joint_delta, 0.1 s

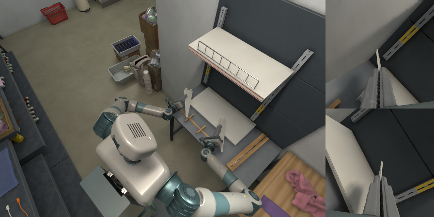R joints 44 39 -93 108 -44 -63 -125, 662 -122 163, 96 22 -15, 26 -62 74, 2. L joints 32 38 -67 106 -33 -67 -40, 705 236 162, 96 12 -24, 27 -61 74, 2. Torso joints 843. Base. Camera 15 -234 1343, 35 38 -86, 69 -72 -4

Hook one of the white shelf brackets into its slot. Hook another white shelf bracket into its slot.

R521507537532610466513498 L572536474521624535382498 B500500500
